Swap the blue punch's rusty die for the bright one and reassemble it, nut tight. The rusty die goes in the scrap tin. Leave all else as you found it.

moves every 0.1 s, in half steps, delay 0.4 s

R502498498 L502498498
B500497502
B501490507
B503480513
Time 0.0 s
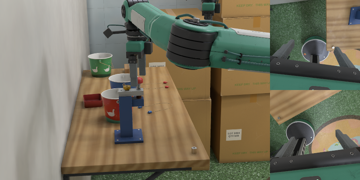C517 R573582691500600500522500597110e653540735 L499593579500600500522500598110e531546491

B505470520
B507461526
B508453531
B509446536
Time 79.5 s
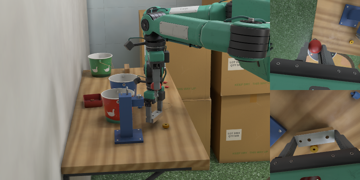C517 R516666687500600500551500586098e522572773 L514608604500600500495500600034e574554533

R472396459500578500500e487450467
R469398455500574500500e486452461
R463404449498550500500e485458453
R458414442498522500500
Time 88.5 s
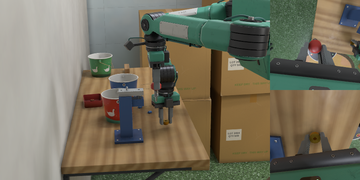C517 R529671678500600500594500533028e519578764 L514608604500600500495500600034e574553532

R477398486502414500500
R468400481502414500500e499438492
R459406476500414498500e498446484
R447414469500412498500e496460476
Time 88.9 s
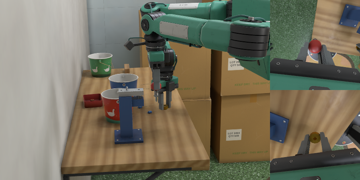C517 R527650677500600500570501572028e519564765 L514608604500600500495500600034e574553533

R436426464500412500500e493472467
R426442461500412502500e490480461
R419456456500414502500
R415472452500414500500
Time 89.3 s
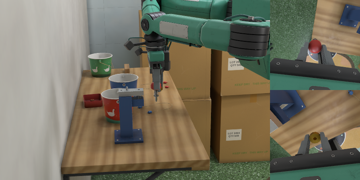C517 R519630673501600500514500599028e518552763 L514608604500600500495500600034e574553533

R415488454500416500500
R432500464500430502500
R456504478500450502500
R481502490498472502500
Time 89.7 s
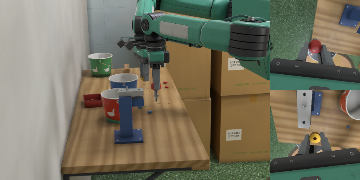C517 R502619664500600500452500588028e516550753 L514608604500600500495500600034e574553533

R496500498
hold
hold
R502510502500490500500
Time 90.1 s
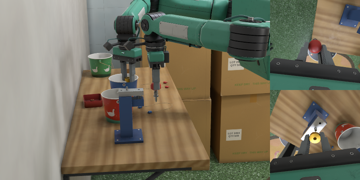C517 R489619657501600500419500558028e514553746 L514608604500600500495500600034e574553532

R502522502500480500500
R502526504
R502522504500494502500
R502518502e497508490
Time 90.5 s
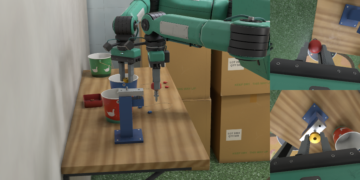C517 R489619656500600500417500556028e514553746 L514608604500600500495500600034e574553532

R502516502e497506490
Re499500494
hold
hold
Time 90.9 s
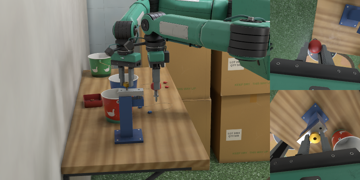C517 R489625657500600500412500548028e513556746 L514608604500600500495500600034e574553532

hold
R502502502500546500500
R502502502500592500500
R502502502500610500500
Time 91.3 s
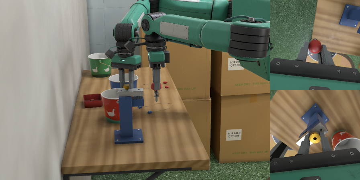C517 R489626657500600500412500548028e514555746 L514608604500600500495500600034e574554532

R502502502500610500500
R502502502500612500500
R502502502500614500500e500494496
R502502502498614500500
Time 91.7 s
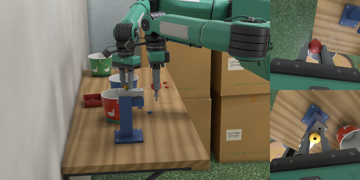C517 R489626657500600500439500580028e514555745 L514608604500600500495500600034e574554533

R502502502498612500500
R502502502498612500500e499494494
R502502502498612500500
R502502502498612500500
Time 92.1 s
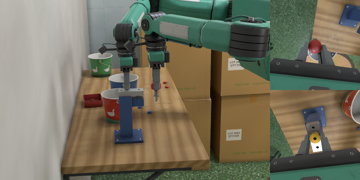C517 R489626657500600500506500600028e514554745 L514608604500600500495500600034e574554533

R502502502498612500500
R502502502498612500500e502490496
R502502502500612500500
R502502502500612500500
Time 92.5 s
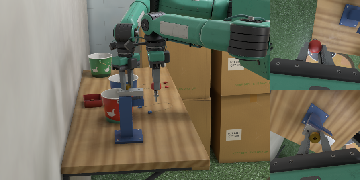C517 R489626657500600500582500557028e514551745 L514608604500600500495500600034e574553532

R502502502500612500500
R502502502500612500500
R502502502500612500500e499492490
R502502502500612500500
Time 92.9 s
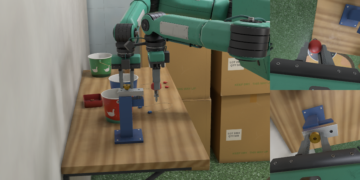C517 R489626657500600500598500479028e514549744 L514608604500600500495500600034e574554532

R502502502498612500500
R502502502498612500500e501488492
R502502502500612500500
R502502502500612500500
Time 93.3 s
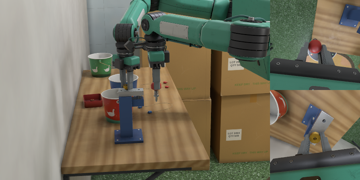C517 R489626657500600500560500420028e514547743 L514608604500600500495500600034e574553533

R502502502498612500500
R502502502498612500500
R502502502500612500500e503484488
R502502500500612500500
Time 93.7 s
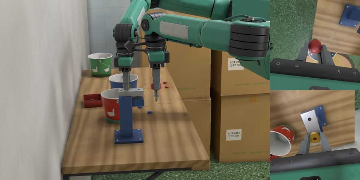C517 R489626657500600500483500401028e515544742 L514608604500600500495500600034e574553532

R502502500498604500500
R502502500498566500500
R502502502500526500500
hold
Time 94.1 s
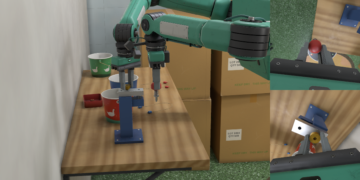C517 R489626657500600500417500444028e515541741 L514608604500600500495500600034e574553532

hold
R502502500500500500510
hold
hold
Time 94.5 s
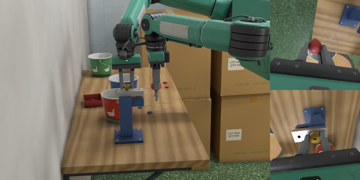C517 R489626657500600500400500491028e516538740 L514608604500600500495500600034e574554533

hold
R502498502500492500500
R502498502500454500500
R502498502500416500500
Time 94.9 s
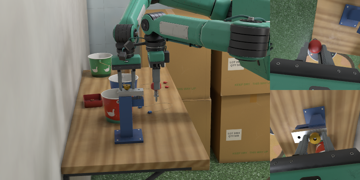C517 R489627657500600500400500491038e516539740 L514608604500600500495500600034e574554533

R502498502500394500500
R502498502500392500500e496516502
R502498502500390502500
R502496502500390502500
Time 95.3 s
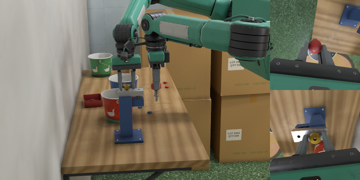C517 R489627657500600500403500478038e516539740 L514608604500600500495500600034e574554532

R502498502500390500500
R502500502500390500500
R502498500500390500500e496516498
R502498500500390500500
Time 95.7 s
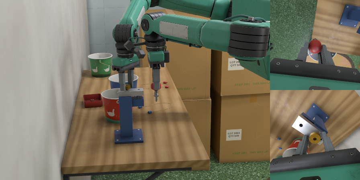C517 R489627657500600500456500410038e515544742 L514608604500600500495500600034e574553532

R502498500500390500500
R502500502500392500500
R502496502500392500500e498512498
R502498502500390502500
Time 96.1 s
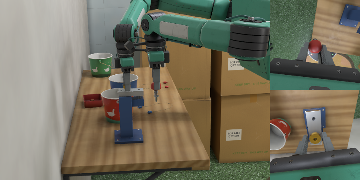C517 R489627657500600500524500403038e514546743 L514608604500600500495500600034e574553532

R502498502500390502500
R502498502500390500500e498512498
R502498500500390500500
R502498500500390500500
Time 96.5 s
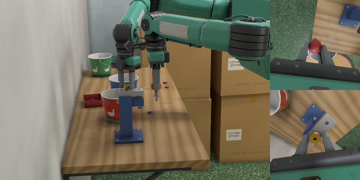C517 R489627657500600500587500450038e514549744 L514608604500600500495500600034e574553532

R502498502500390500500
R502498502500390500500e498510496
R502498502500390500500
R502498502500392500500
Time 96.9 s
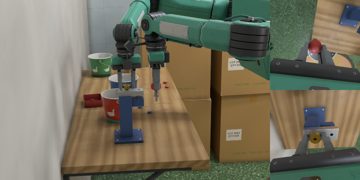C517 R489627656500600500593500538038e514552745 L514608604500600500495500600034e574553532

R502498502500392500500
R502498500500390502500e500504496
R502498502500390502500
R502496502502398500500
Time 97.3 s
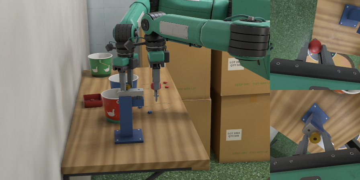C517 R488626657500600500537500593038e514554745 L514608604500600500495500600034e574553532

R502496502502434500500
hold
hold
R502498500500500500462
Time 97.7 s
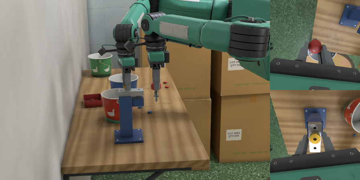C517 R489626657500600500459500591038e514555745 L514608604500600500495500600034e574554532

hold
hold
hold
R502498502498508500500
